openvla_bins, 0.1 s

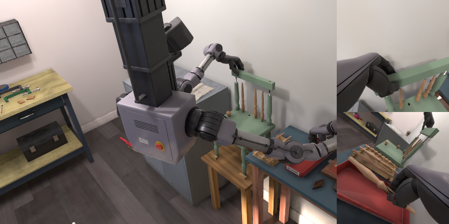R 729 163 1459, 14 81 58, -52 -43 73, 9, tips 15 34 124, 22 59 125, 5 58 125, -11 55 121, -30 54 110. L 429 -239 1785, 46 88 11, -80 47 -38, 19, tips 15 -31 124, 22 -65 126, 5 -65 125, -12 -65 121, -32 -66 109. Base. Camera 1110, -16 -83 -53

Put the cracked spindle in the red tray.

128 129 129 128 128 128 0 128 128 128 128 128 128 128 128 128 128 128 128 128 128 128 128 128 128 128 128 128 11 128 128 128 128 128 128 128 128 128 128 128 128 128 128 128 128 128 128
